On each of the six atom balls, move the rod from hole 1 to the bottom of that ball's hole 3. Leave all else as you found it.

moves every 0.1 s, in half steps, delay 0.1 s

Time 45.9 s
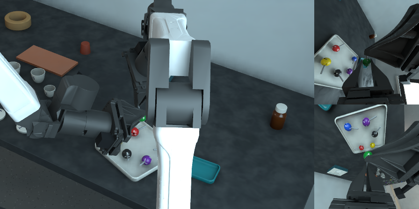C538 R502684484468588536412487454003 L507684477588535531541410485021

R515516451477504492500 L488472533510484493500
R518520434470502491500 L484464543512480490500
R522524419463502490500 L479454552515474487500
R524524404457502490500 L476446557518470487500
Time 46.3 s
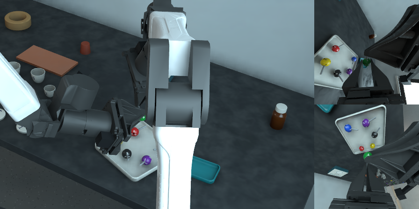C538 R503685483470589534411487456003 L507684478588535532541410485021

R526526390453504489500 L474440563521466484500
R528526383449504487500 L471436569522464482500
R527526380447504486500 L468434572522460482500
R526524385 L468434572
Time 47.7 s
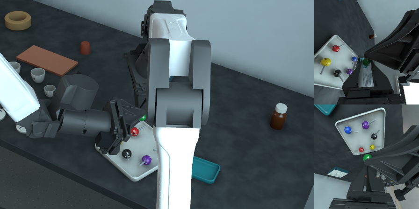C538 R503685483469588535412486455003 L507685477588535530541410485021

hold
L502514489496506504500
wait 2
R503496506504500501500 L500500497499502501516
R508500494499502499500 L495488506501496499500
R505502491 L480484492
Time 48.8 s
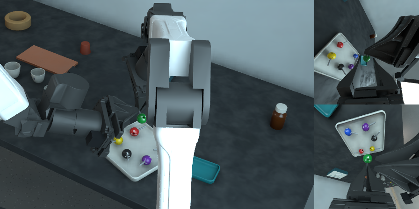C538 R503687482470589534413489452003 L500683475588536531540409492037

R496534499520438461500 L399488517434476482500
R499536499519436460500 L400490521434476482500
R500538500518434457500 L404490523432476482500
R500542500520430453500 L435494513426474480500
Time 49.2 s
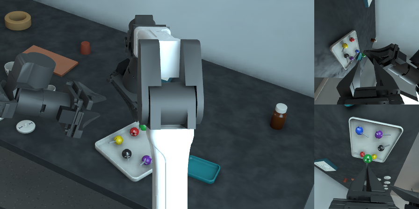C538 R502693481478591535437514424003 L482679477588537529527410533037

R499546499518426451500 L470500505419472478500
R499546499514434456500 L493506499422472481500
R497544500510448466500 L499506499433476484500
R497542503505470480500 L500504497457484490500
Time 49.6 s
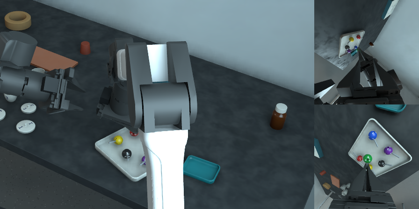C538 R502702481489592537484535408003 L474679480588539526506435576037

R502542504503486491500
R502536504
R500526503
R500518503
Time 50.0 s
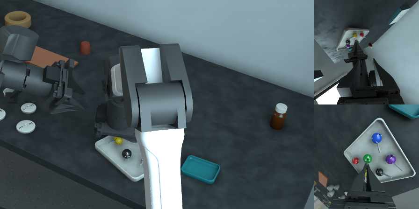C538 R502709481492592538499538408003 L474679479588539526498449586037

R501512501
hold
hold
hold
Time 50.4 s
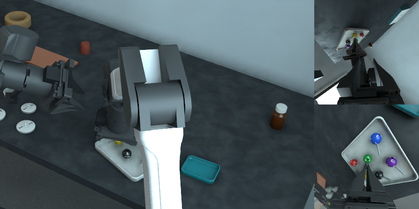C538 R502712481492592539499539408003 L474679479588539526498449586037

R501502501500498497515
hold
R501502501
R500502500500500500500
hold
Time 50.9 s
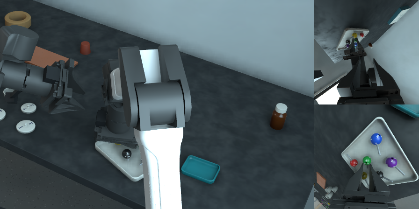C538 R502712481492592538500539408018 L474679479588539526498449586037

hold
hold
hold
R497488494
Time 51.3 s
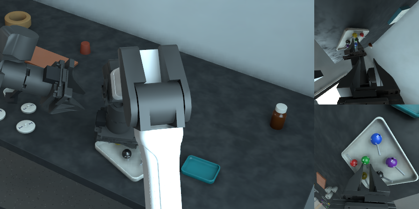C538 R502712481492592539500539408018 L474679479588539526498449586037

R494476489500502500500
R494464483
R494460480500500500500 L501500499493500499500
R502462483504492501500 L507486501466494493500
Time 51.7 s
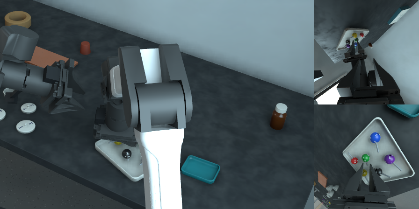C538 R501708480492592539499539408018 L474679479588539526498449586037

R517468485506484503500 L514470505437484485500
R536468482510478504500 L519454509410478482500
R557464474513474504500 L520446511393474479500
R560468468514472502500 L524440512386472481500
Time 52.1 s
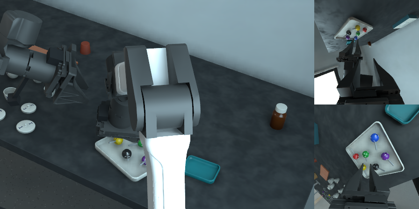C538 R504702477488590541506542409018 L477674481590539520487481597037

R546476469514470500500 L529446513386472484500
R513488477516472501500 L534468516385472488500
R477500487516470501500 L542496517384472489500
R442516503516470501500 L542526517382472491500
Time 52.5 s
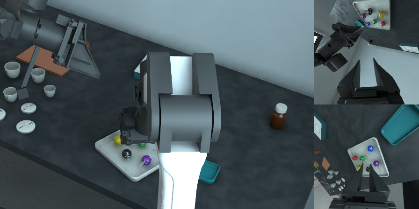C538 R512697471479587546521550416018 L482664484592538507472552580037

R418526514514472500500 L537546516385474494500
R404530520516474498500 L535554519385476496500
R403528519516474498500 L533554520387478498500
R425520512514476500500 L526548516404482500500
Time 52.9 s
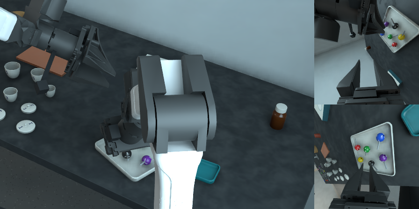C538 R499701472471582549536557426018 L490671487593535496466593516037

R451514506510480501500 L520538511426486502500
R477508501506488500500 L511522505459492503500
hold
L500502500496500499500
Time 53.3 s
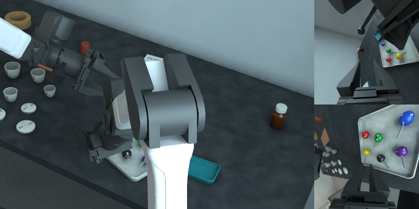C538 R489704474465579551544562435018 L494679489594532488466588466037

hold
L500500500
hold
hold
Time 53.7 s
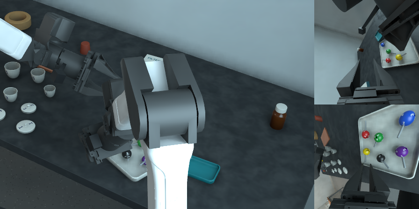C538 R488704474465579551544562435018 L494679489594532488466587465037

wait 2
R502506510
R503512517503500500500
R501518523503502500500
R499520524
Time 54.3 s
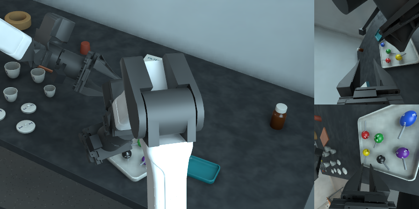C538 R489705475465579551544562435018 L494679489594532488466587465037

R501516520501500499500
R500512514
R500506508
R500502506
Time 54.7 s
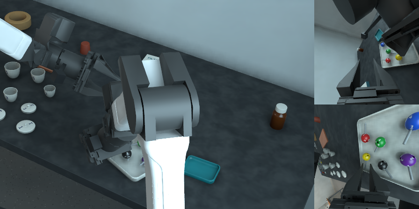C538 R489709478465578551544562435018 L494679489594532488466587465037

hold
R502500504503500500482
hold
hold
